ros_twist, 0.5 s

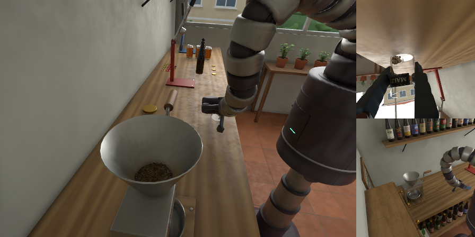R 432 -200 941, 19 -79 -58, 97 23 0, 69. Camera 514 633 1431, 9 -82 -56, -99 -14 5

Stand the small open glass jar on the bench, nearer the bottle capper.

twist: {linear: {x: 0.003, y: 0.001, z: 0.004}, angular: {x: 0.02, y: 0.00, z: 0.00}}
gripper: {position: 0.113}
